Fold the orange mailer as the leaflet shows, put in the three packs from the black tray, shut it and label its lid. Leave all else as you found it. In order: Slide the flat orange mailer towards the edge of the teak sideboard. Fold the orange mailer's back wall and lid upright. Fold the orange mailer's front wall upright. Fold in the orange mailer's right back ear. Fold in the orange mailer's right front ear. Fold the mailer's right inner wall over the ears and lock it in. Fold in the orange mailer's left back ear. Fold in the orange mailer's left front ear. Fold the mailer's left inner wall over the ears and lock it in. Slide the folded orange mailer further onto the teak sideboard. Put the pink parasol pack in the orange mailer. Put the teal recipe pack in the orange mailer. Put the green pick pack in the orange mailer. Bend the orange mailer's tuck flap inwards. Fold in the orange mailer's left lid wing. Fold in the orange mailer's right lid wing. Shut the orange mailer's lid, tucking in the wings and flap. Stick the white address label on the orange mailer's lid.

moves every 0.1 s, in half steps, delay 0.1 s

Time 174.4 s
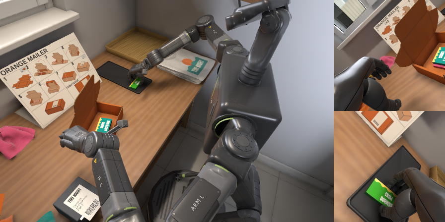C547 R477709500501600504405500531037t516519624i521571625m504571625r487569621l472568609e565623516 L444664355480597514578524442062t515492624i521415625m504414625r488414622l474418611e506615263

hold
Ll499499499
hold
R502482498 Ll500499500
R502456498 Ll499494498
R500432498
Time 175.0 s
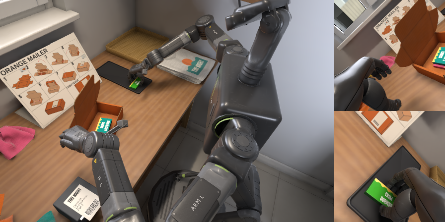C547 R477709500501600504405500531037t516519624i521571625m504570625r487569621l472567609e565623517 L443664355480597514578524442062t515492624i521415625m504414625r488414622l474418611e506615263

R500424498 Ll499499499
R500424492
R496428482e506476502 Ll500499500
R487438454500494500500e486474498 Ll499494498
R475450418500482500500
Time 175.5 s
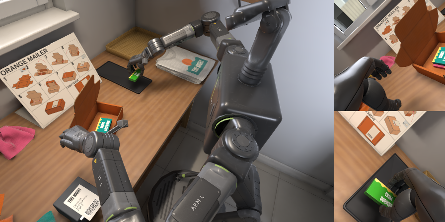C547 R476691499501600503405500531037t516519624i521571625m504570625r487569621l472567609e569618517 L444664355480597514578524442062t515492624i521415625m504414625r488414622l474418611e506615263

R465466390500474498500 Ll499499499
R461480378500472498500
R460492374500478500500 Ll500499500
R463496376500484500500e408494465 Ll499494498
R463498378500490500500e407494459
